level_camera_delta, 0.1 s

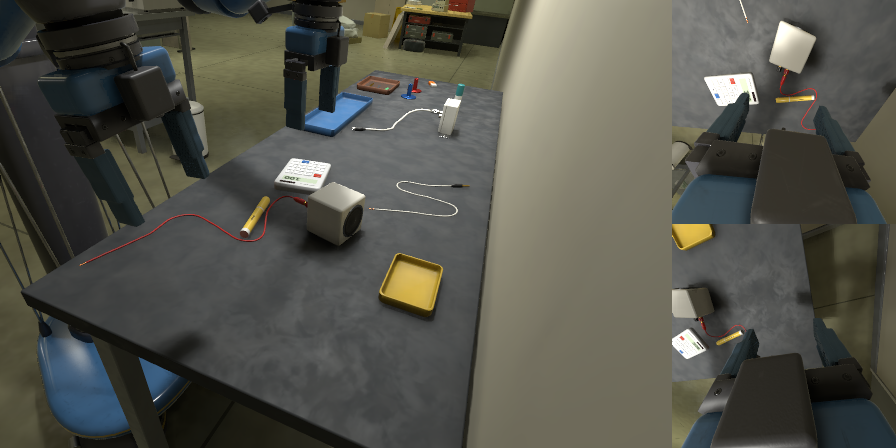R -159 200 339, 21 98 3, -44 13 -89, 80. L -22 196 604, 0 100 0, -44 0 -90, 94. Base. Camera 406, 5 56 83, 100 -8 0

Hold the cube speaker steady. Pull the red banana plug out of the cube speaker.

R511505549504507486476 L521503489500507500500 B500500500
